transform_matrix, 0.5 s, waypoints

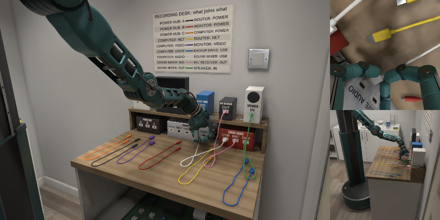R 534 378 27, 14 15 -98, -98 14 -12, 12, tips 0 -18 137, 7 4 131, -15 9 137. Base. Camera 213 -501 430, 17 95 -26, 98 -18 -2
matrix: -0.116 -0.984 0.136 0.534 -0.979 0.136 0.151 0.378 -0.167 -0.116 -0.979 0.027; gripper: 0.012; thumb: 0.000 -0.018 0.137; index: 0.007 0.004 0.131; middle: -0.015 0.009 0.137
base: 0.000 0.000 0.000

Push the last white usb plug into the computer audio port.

matrix: -0.115 -0.984 0.137 0.538 -0.979 0.136 0.152 0.384 -0.168 -0.117 -0.979 0.027; gripper: 0.000; thumb: 0.000 -0.009 0.132; index: 0.007 0.003 0.131; middle: -0.004 0.003 0.130
